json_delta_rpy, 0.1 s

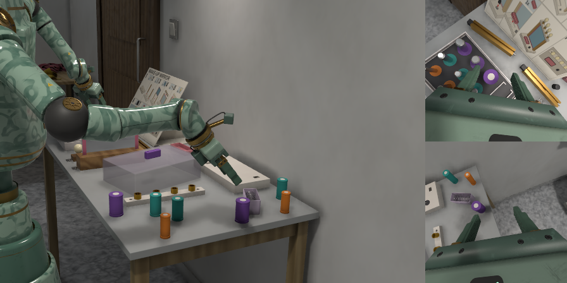R 625 -312 177, 62 6 -79, 11 -99 1, 73. L 307 641 146, 36 42 -83, 77 -64 1, 68. Base. Camera 282 -1509 634, 23 93 -28, 97 -23 3

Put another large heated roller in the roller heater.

{"left": {"position": {"x": 11.1, "y": -13.8, "z": 14.6}, "rotation": {"roll": 0.0, "pitch": 0.5, "yaw": -1.0}, "grip": 0.66}}
